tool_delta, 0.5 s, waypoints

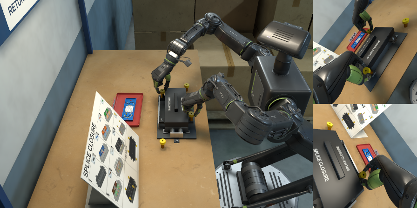R 4 904 1222, 0 100 1, -85 1 -53, 10, tips 14 28 124, 15 63 125, 6 44 66, -10 40 59, -21 40 53. L 133 903 1048, 0 100 0, 88 0 -47, 9, tips 17 -30 124, 15 -64 125, 7 -44 67, -10 -40 59, -21 -40 53. Base. Camera 996, -2 63 78, 100 2 0

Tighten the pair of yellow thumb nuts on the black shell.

R501501500499500597490t504514496i502487496m500501496r500502497l500501498 L500500500501501596491t498486496i502513496m500499497r499498497l500499498 B500500500
